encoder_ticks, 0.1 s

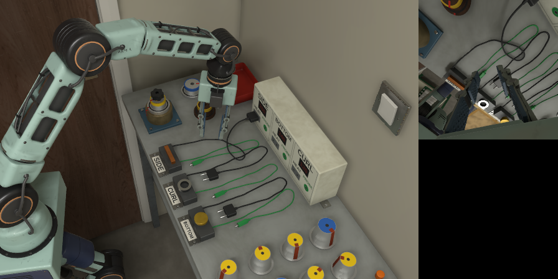R joints -36 39 -13 79 8 70 126, 513 252 105, -10 -6 -99, 97 -24 -9, 41. Torso joints 330. Camera 386 -609 1083, 9 64 -76, 99 -14 0
1642,2496,1904,2943,2139,2841,3477,41,330

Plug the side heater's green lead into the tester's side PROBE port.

1615,2526,1841,2927,2186,2906,3729,41,330
